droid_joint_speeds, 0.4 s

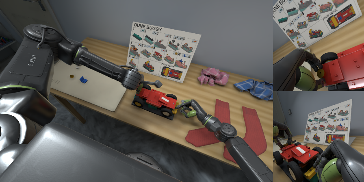R joints 16 41 -44 93 128 -24 -41, 440 -62 64, -5 85 -53, 89 28 37, 0, tips 21 44 80, 18 42 122, 6 43 75, -10 40 66, -22 39 60. L joints 89 42 -116 121 37 -75 107, 447 160 99, -1 0 -100, -98 -21 1, 23, tips 14 -28 124, 23 -66 125, 6 -65 124, -10 -43 56, -22 -41 51. Torso joints 447. Base. Head 22 55. Camera 87 29 626, 53 22 -82, 38 -93 0

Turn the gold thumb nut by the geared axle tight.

[0.01, 0.01, -0.01, 0.02, -0.01, 0.01, 0.02, 1.00, 0.000, 0.000, 0.000, 0.000, 0.000, 0.000, 0.000, 0.000, 0.000, 0.000, 0.000, 0.000, 0.000, 0.000, 0.000, -0.15, -0.45, 0.27, -0.41, 0.65, -0.92, 1.20, 0.76, 0.000, 0.000, 0.000, 0.000, 0.000, 0.000, 0.000, 0.000, 0.000, -0.001, 0.002, 0.003, 0.000, 0.000, 0.000, -0.005, 0.000, 0.000, 0.000, 0.00, 0.00]
